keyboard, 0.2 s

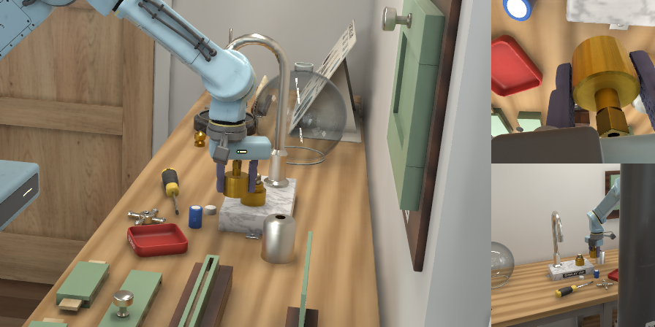R -10 477 1306, 0 100 0, 99 0 16, 44. Base. Camera 1415, 2 32 95, 100 -6 0

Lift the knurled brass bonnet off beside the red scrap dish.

> a16 f34 s21 e17 x10
